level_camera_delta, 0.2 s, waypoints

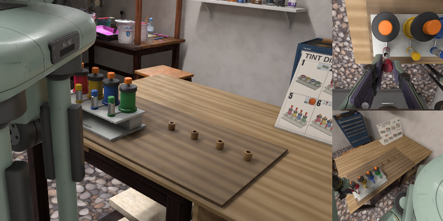R -334 301 1177, 0 100 0, 77 0 -64, 20. Base. Camera 498, 2 36 93, 100 -6 0

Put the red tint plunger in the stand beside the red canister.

R496505501500500500490 B500500500
